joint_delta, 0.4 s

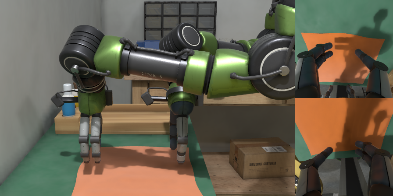R joints -41 -1 102 33 -78 123, 359 94 48, 1 0 -100, 12 -99 0, 56, tips 0 -37 146, 12 36 147, -12 36 147. L joints -4 11 87 39 -89 104, 545 117 48, 0 0 -100, 12 -99 0, 55, tips 0 37 146, 12 -36 146, -12 -35 147. Torso joints 675. Base. Camera 330 826 352, 13 -96 -25, -99 -14 0

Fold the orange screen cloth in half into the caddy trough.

R500500496502503502501t500500500i500500500m500500500 L498499497499505497501t500500500i500500501m500500500 B500500500
